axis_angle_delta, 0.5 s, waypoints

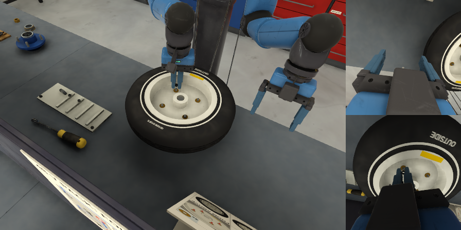R 398 111 132, 0 0 -100, -49 87 0, 9. L 415 421 184, 25 0 -97, 0 -100 0, 94. Base. Camera 881 382 638, -55 -32 -77, -53 85 3

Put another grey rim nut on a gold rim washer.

right position: 0.0 0.0 -1.7; rotation: 0.69 -0.70 -0.20 0.1; gripper: 0.0
left position: 0.0 0.1 0.0
base: 0.0 0.0 0.0
